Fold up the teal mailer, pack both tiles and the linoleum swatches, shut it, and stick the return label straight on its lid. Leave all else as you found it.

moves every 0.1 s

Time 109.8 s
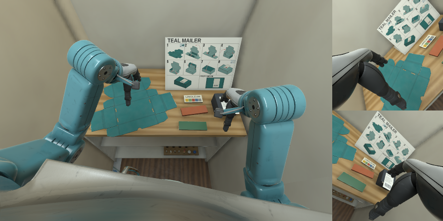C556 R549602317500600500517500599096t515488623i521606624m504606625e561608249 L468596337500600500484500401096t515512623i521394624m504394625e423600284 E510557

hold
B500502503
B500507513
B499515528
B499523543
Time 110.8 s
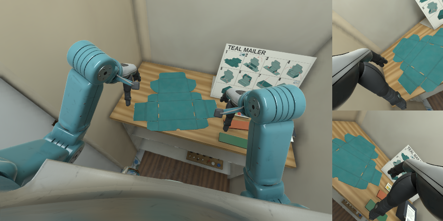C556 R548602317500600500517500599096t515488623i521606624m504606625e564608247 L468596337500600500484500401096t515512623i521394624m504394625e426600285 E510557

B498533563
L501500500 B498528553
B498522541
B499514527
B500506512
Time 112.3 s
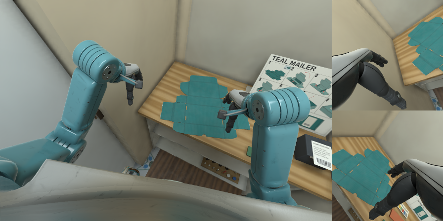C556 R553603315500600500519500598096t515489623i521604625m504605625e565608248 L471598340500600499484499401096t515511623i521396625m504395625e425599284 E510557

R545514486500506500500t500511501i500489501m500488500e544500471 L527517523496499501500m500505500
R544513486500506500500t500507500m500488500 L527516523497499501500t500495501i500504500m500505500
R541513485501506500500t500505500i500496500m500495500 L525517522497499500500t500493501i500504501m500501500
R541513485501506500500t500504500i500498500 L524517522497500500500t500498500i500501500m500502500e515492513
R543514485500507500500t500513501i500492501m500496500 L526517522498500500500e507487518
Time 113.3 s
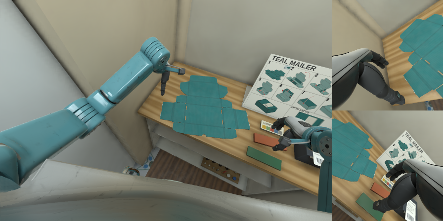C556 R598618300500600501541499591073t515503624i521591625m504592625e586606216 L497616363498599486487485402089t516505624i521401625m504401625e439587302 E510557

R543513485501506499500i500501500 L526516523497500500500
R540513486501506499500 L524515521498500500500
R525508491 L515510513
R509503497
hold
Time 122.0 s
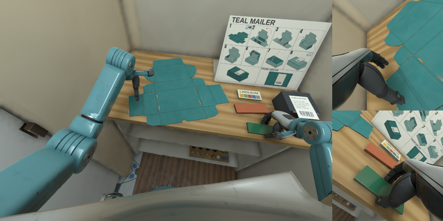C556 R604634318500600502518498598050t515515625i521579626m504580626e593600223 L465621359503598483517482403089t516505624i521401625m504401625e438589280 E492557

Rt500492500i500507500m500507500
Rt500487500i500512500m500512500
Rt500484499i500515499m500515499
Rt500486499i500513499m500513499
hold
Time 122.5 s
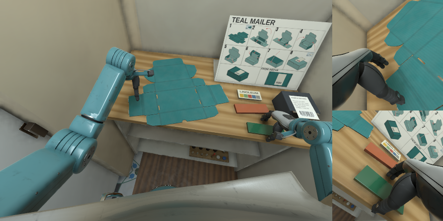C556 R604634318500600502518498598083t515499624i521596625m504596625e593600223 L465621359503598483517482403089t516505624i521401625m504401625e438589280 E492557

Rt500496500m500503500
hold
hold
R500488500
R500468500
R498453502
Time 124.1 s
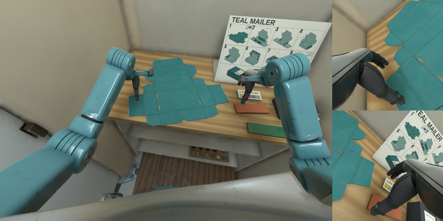C556 R575611351499600496522504597090t515495624i521599625m504599625e594598268 L465621359503598483517482403089t516505624i521401625m504401625e438589280 E492557

R465499540498501500500
R465499540498501500500
R466499540499501501500
R466499539499501501500
R466499539499501501500
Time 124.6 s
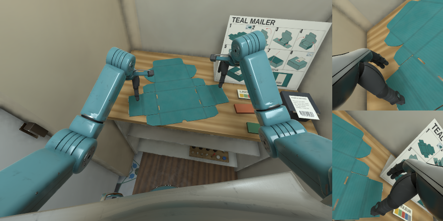C556 R557610371498600492524509597090t515495624i521599625m504599625e578592289 L465621359503598483517482403089t516505624i521401625m504401625e438589280 E492557

R465502539499501501500
R466506539499502501500
R472517531
R483534519
R493537508
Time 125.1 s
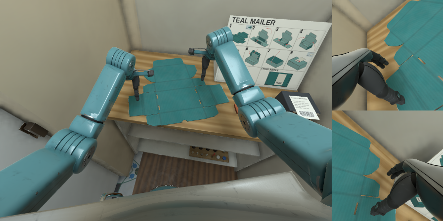C556 R544617386498599490526511596090t515495624i521599625m504599625e563584301 L465621359503598483517482403089t516505624i521401625m504401625e438589280 E492557

R499522501
hold
hold
R500501500
R500503500 L500502500
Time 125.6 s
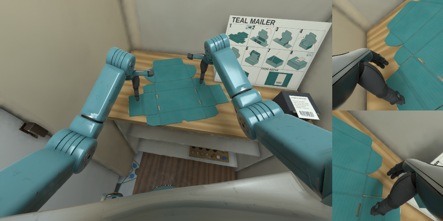C556 R543622387497600490526510596090t515495624i521599625m504599625e563585300 L465621359503598483517482403089t516505624i521401625m504401625e438589280 E492557

R499515501 L500514502e494500499
R499526502 L500527502e493502498
R499529502 L499529501e496504496
R500523500 L500524500
R500513499 L500513499
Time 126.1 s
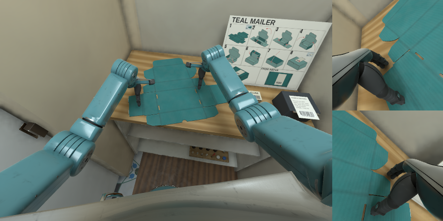C556 R543634387497599490526510596090t515495624i521599625m504599625e561586299 L465633359503598482517482403089t516505624i521401625m504401625e436590278 E492557

hold
hold
hold
R502502487499503500500e508508492 L503501495500503500500
R504502475499505500500 L505501490500506500500
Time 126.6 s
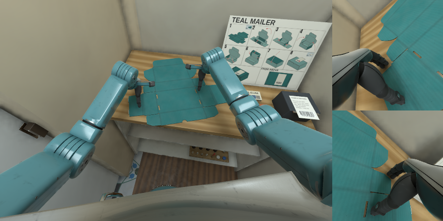C556 R543634384497600491529509595090t515495624i521599625m504600625e562588298 L465633358503599483514483402089t516505624i521401625m504401625e436591277 E492557

R506502469499507500500 L506501486500507500500
R506502469499507500500m500499500 L506501485500508500500e490506493
R505502469499507500500i501499501 L506501486500508500500e487504495
R505502469499507500500m501498500 L506501486499508500500e488503495
R505502469498507501500 L507501486499508500500e492503494
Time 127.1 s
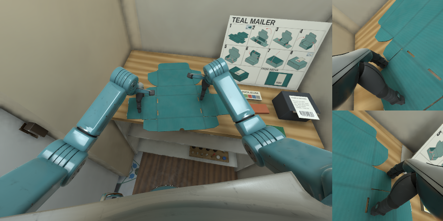C556 R546634370496600492539508592091t515494624i521600625m504600625e568598286 L468633351500599484502484401090t516505624i520400625m504401625e431594274 E492557

R505502469498507501500 L507502486499508499500
R505502469498506500500m500498501 L506502486499508499500
R505503469498506500500i500498500 L506503486499508500500i501501500
R505503469498507500500m499498501 L507503486499508500500
R505503469498507500500i500497500 L506502488499507500500
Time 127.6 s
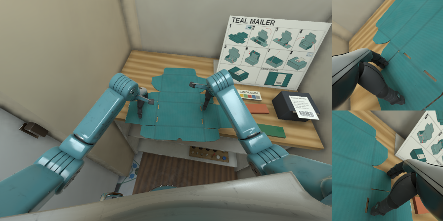C556 R549634354495600493551509586091t515494624i521600625m505600625e571604274 L471633344498599484487484402089t516505624i521401625m504401625e428597270 E492557

R505503469498507500500i500497501m499497501 L503496494498505500500i501500501
R506501471498506501500 L501490502e495493509
R507491485498504501500 L500485507e491488514
R507481501 L498485507e493489512
R504482506i500500499m500501499 L498490505i500500499
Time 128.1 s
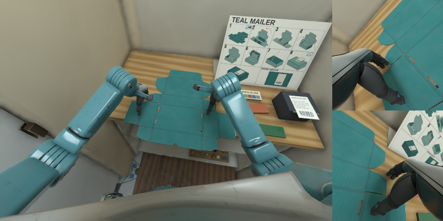C556 R552629346494600492556510582088t515494624i521597626m504597626e573606269 L471628344497598483484483403089t516505624i522401626m504401625e425594273 E492557

Ri500502499
R501499500m500502499
hold
hold
hold
Rt501500500
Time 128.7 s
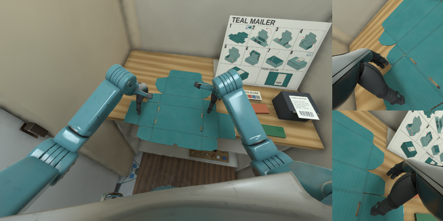C556 R552628346494599492556511582090t515494624i522599625m504599625e573605270 L471627345497598483484482403089t516505624i522401625m504401625e425593274 E492557

Rt517510502i500508498m500503500
Rt547537495i502521491m500516499
Rt557565478i504532483m500531495
Rt537582459i505535475m501546480
Rt498576454m501536478
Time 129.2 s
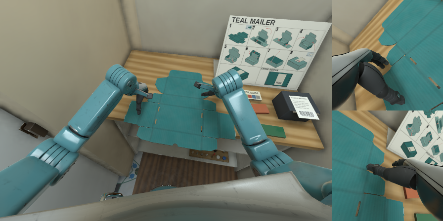C556 R552628346494599491556511582055t579569596i526636604m504641614e573605270 L471627345497598483484482403089t516505624i522401625m504401625e425593274 E492557

Rt479549470m501520484
Ri500504496m500507493
hold
R501500500501499500500t496502500 L501500498t500497500i499504500m500503500
R506503500502493500500t498501500 L503498490500504500500t500491500i499510500m500509500
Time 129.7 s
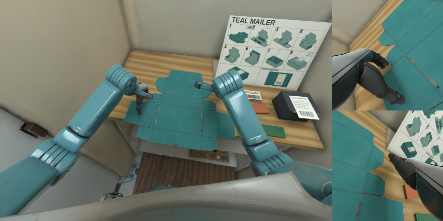C556 R552628346494600492555510583030t556603575i526644597m504653602e574605270 L472627344497598483483482403085t516503624i521404625m504403625e425593274 E492557

R511505500504486500500i500500499 L506496481499508500500t500488500i500513500m500512500
R514506500505482500500 L508495477499510501500t499488500i500513500m500512500
R515506500505481501500t499501499i500500499 L508495477499510501500t499488500i500513500m500512500e489500496
R516507501505481501500 L507496476498510500500t500489500i500513500m500512500e485497499
R515507501506482501500t501500500 L508496476498509500500t500490500i500505500m500511500e488498498
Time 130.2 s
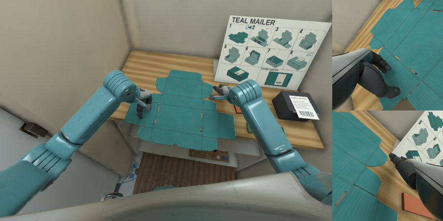C556 R560632347495600499525502597029t555604574i526643596m504653602e587603262 L475625332493598482467481408047t515485625i521425625m504422625e420594271 E492557

R515507500506482501500t499500500 L509496476498509500500t500492500i500505500m500505500
R515506500505482501500 L510497475498508501500t500497500m500504500
R515506500505482501500t497501500 L511499475498508501500t500501500i500499500m500501500
R515507500505482500500t498501500e530482489 L512501475498507501500t500496499i500503499m500503499
R516507500505482500500e529480491 L513502476498506500500t500498500i500501500m500501500
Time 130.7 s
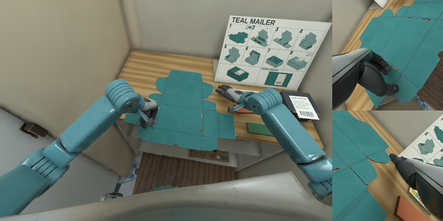C556 R567635347494600507492493599029t554605574i526643596m504653602e601597254 L481624319489598481454478414037t515479624i521427625m504428625e419596268 E492557

R515507500505481501500t502499500 L514502476498505500500t500495499i500503500m500501500
R515507501505481501500 L513503476498505501500t501491499i500506500m500503500
R515507500505482501500 L513503476499505501500t500501500i500499500m500499500
R515507501505482501500 L513503477499505501500
R515507500505482501500 L513504477498505501500
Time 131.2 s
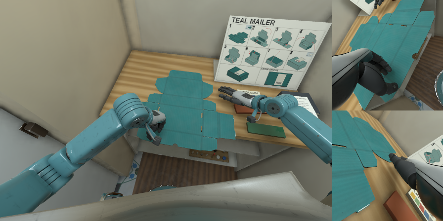C556 R575639348489599513459484590030t556604574i526643596m504653602e614585254 L488625307486597480447475419035t515478624i521428625m504428625e421599265 E492557

R516507501505482501500 L511508482
R516507501505482501500 L508513488499502500500
R516506501505482501500 L505516493
R514506500505482501500 L503517496
R508503500504488501500 L501515499
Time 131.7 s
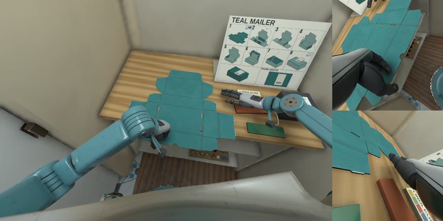C556 R583642348483597517434476571030t556604574i526643596m504653602e618580257 L491632301485597479445474421037t515479624i521427625m504427625e423601262 E492557

R502501500 L501513502
L500512503
R498501502 L500512503
R492503513500497500500 L500508502
R485505526501493501500
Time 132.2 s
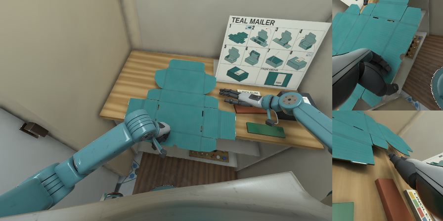C556 R581643352482597517431475568030t556604574i526643596m504653602e615582260 L491638303485597479445474421036t515479624i521427625m504428625e423602260 E492557

R480508533504491504500 Lm500499501
R477511533506491506500
R473510529505491506500
R470507527503490504500
R468506525502490502500
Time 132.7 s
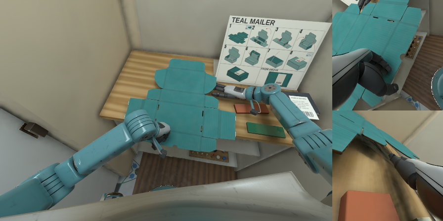C556 R567647368470593520423464552030t556604574i526643596m504653602e597589279 L491638303485597479445474421036t515479624i521427625m504428625e423602260 E492557

R469505521501491502500 L500499501
R480502513501494501500 L500495501
L499489503501501499500
R500500500 L498482510504502497500
Ri500499502 L496479520507503495500
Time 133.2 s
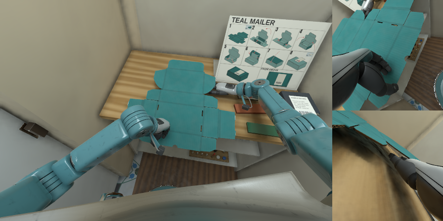C556 R560648372467593519420462546030t556604574i526643596m504653602e588587290 L491632306488598483443479421037t515479624i521427625m504427626e422601261 E492557

L494478527510504493500
L494479527510505492500
Ri501500500 L496487517507503495500
Ri501501499
L500500501
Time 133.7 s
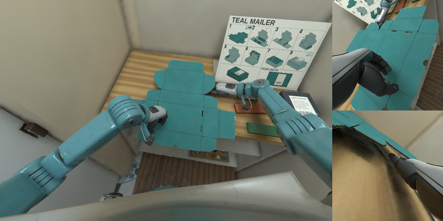C556 R560648372467593519420462546030t556604574i527644597m504653602e588587290 L489625315495600495438493422037t515479624i521427625m504427626e417598263 E492557

Ri500501499
Ri500501498 L500500500
Ri500501498 Lt504498501i500496501
Ri500501499 Lt529484498i501479500m500488502
Ri500500501 Lt548464486i503454491m500465503
Lt547446468i505445479m500436488
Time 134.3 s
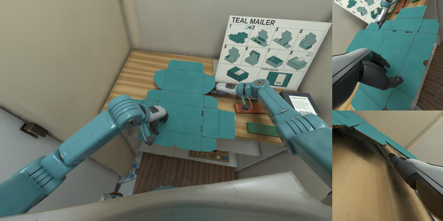C556 R560648372467593519420462546031t556604574i527645595m504653602e588587290 L489625315495600495438493422041t544465623i522405625m504413629e417598263 E492557

Lt520438456i504456477m500437476
Ri499497503 Lt494449462i503474480m500456474
Ri499497503 Lt486471478m500481484
Ri499498501 Lt490489492i501494494
Ri500501498 Lt493497500
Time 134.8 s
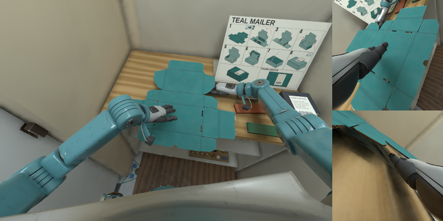C556 R560648372467593519420462546029t556604574i526641600m504653602e588587290 L489625315495600495438493422031t559398575i527357598m504347603e417598263 E492557

Ri500503496 L500508501501501498500i500499499
L501521501504501496500
L501529501504500496500t499499499
L501528502503500498500
R499497500500500501500 L500524502502500499500
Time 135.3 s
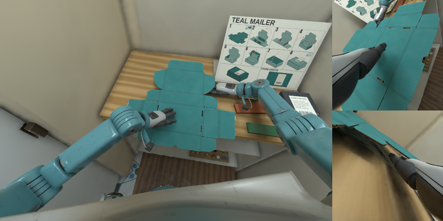C556 R560648372467593519420462546030t556604574i526644596m504653602e588587290 L490635316500600499437499422030t555396575i527357597m504347602e416601258 E492557

R496492500501500503500i501501500 L498521499
R494487500502499504500 L497519497
R493485500503499504500i500499501 L497519496
R494481496501498501500t499501500i500500499 L497517496
R495473488497496495500i500500499 Lm502504506
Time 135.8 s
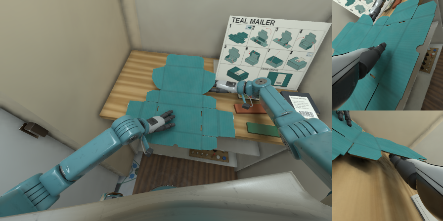C556 R557642371463591521421458544030t555603576i527644596m504653602e591588287 L489643316502600503437504422034t555396574i526354594m503341594e414603253 E492557

R495467481495495491500i500499500 Li501502502
R496465478494494489500t501501498i500499501 Li501504504m502508510
R497466477494494488500t502500498 Lm501511514
R497468476494494488500t502500498i500500501 Li499503504m500512514
R496471473494494489500t503500498e523480496 Li499503503
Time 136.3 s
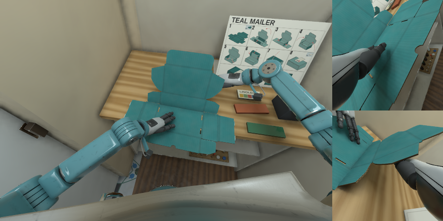C556 R556625360481598509410479539029t553605574i527644596m504653602e605581280 L489644315503600504437505423032t555396574i528356596m506342597e414603252 E492557

R496474471495494490500t504499499e521480495 Li498503504m499512512
R495478468496496491500 Lm499511512
R494482465496497492500t504499500 Li498503504m499511512
R493489463496499493500 Li498502502
R492497462497501495500t504499500 Lm499511512
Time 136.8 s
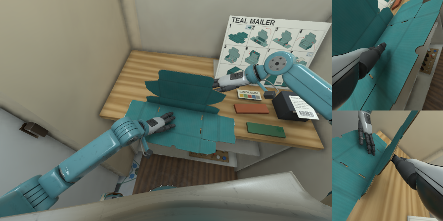C556 R554615342498600501406498535029t555605574i527643597m504653602e615572276 L489643316503600504436505423031t555396574i527357597m505344598e414603253 E492557

R491502462498503496500t504498500 Li498502502m499512513
R490505463498505495500 Lm498513513
R488508464497506493500t503499500 Lm498513514
R488511464496507492500 Lm499514514
R494507483497503496500 Lm499514514
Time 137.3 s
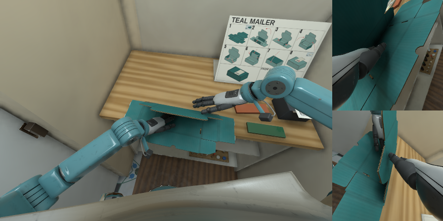C556 R550617324508600497410508542030t557604574i527643597m504653602e620570268 L489643316503600504436505423030t555396574i527357597m505344599e414603253 E492557

R505497516501496504500 Lm499515515
R512492541504493509500 Li498501502m499515515
R513494550505493510500t500499501 Lm499516515
R511499551504495510500 Li498500501m499516516
R510505551504497509500t499500501 Li499502502
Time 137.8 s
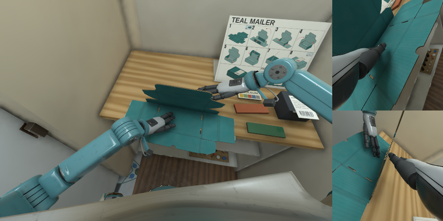C556 R553616337498600500407498537030t557603574i527643597m504653602e616572274 L489643316503600504436505423030t555396574i526357598m505345600e414603253 E492557

R509513548504499508500 Li499503503m498516516
R507523544504502509500 Li499504504m498517516
R505531540505503510500t499500500 Li500499498
R505536538505504510500
R513529526504505506500t499500500 L496507498i501498496
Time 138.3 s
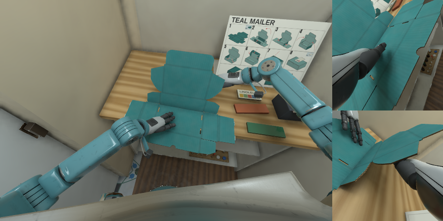C556 R556628363478597508410477537030t556604575i527643597m504653602e602581284 L490643316504600505436506423028t555396574i525359600m504347602e414603253 E492557

R527514506502506501500 L497502499i501498496
R539501492500507498500 L498496500i501498496
R543497487499507497500 L500493501i501497495
R541496487498507496500 L500489501i501497496
R540495485498508496500 L498484500i500501500m499508507e499494512
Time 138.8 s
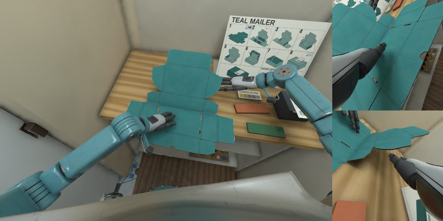C556 R574630361481598510415478547030t555604575i527643597m504653602e609580277 L490639316501600502437503423024t555396574i526358600m503356611e415602255 E492557

R535491480497510495500 L492482495498503502500m500505503
R527487475496512495500 L484483489499507501500m501492493
R519484472495513494500 L476486484499510500500i501495494m501488489
R515483471495514494500e531459471 L473489482499511500500m501490491
R509486477496511495500 L478492486499509500500m501493493
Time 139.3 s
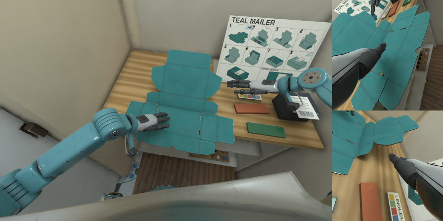C556 R588625349491599507424489564030t555604575i527643597m504653602e625566262 L482632311500600501429501430025t555396574i526360602m504351607e403597255 E492557

R503493488 L489496493499505500500i500497496
Li499500500
hold
hold
R500500500 L517506505500498500500i501500499
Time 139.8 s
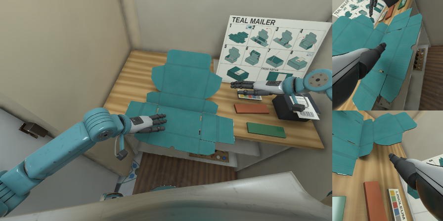C556 R590622345495600505429493570030t555604575i527643597m504653602e627560260 L478630308500600500424500435028t555396574i526360602m504347602e400595254 E492557

L534512510500496500500
L542514513500495500500
L542514513500494500500i500498497
L541514512501494500500i500494493
L540513512501495500500
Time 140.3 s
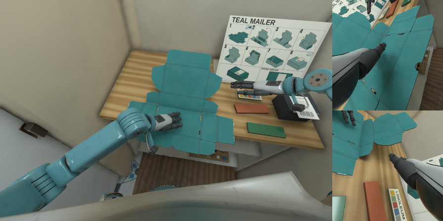C556 R590622345495600505428493570030t555604575i527643597m504653602e627561260 L498637314500600499431500428027t555396574i526362604m505347602e420601260 E492557

L532509513501497500500
L522504514
L514502513
L511501511
L510500511
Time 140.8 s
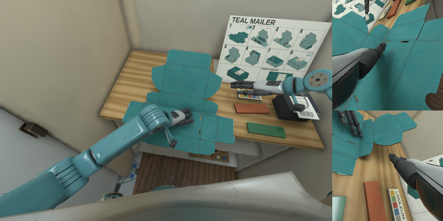C556 R590622345495600505428493570030t555604575i527643597m504653602e627561260 L509640321500600500433500426028t555396574i526360601m505347602e432601265 E492557

L508498508
L499492496
L488485485
L475484481500502500500
L465487483500505500500
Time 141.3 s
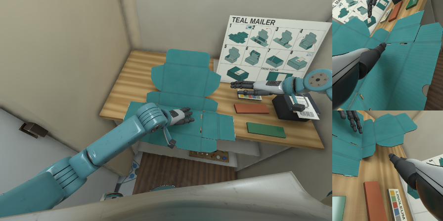C556 R590622345495600505428493570030t555604575i527643597m504653602e627561260 L506635318500600500432500427028t555396574i526360601m505347602e428601264 E492557

L457491487499507500500
L452493489499508500500
L450494490499509500500
L453494490500509500500
L470496494
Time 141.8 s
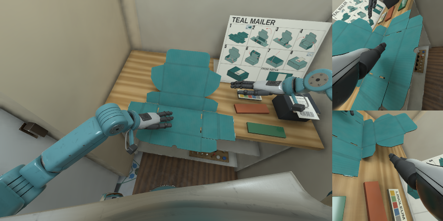C556 R590622345495600505428493569030t555604575i527643597m504653602e627561260 L482630312501600501422501437028t555396574i526360601m505347602e405596257 E492557

L488499498
L499500500
L500500500499500501500
L500500500
hold
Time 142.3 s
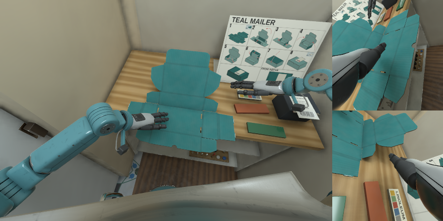C556 R590622345495600505428493570030t555604575i527643597m504653602e627561260 L479630311500600500421500439028t555396574i526360601m505347602e402595256 E492557

Le504503497
Le515514488
Le526522480
L500500500e532524477
Le536522478
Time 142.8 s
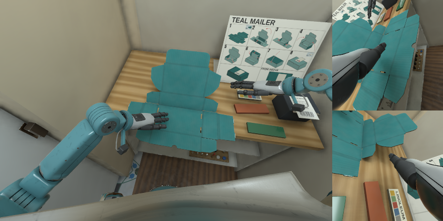C556 R590622345495600505428493570030t555604575i527643597m504653602e627561260 L479630311500600500421500439028t555396574i526360601m505346602e411603249 E492557

Le539520479
L501500500e542516480
Le545513481
Le547509483
Le539505487
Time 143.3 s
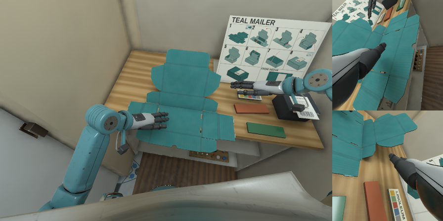C556 R590622345495600505428493570030t555604575i527643597m504653602e627561260 L479630311500600500421500438028t555396574i526360601m505346602e433611239 E492557

L500500500
hold
hold
hold
hold
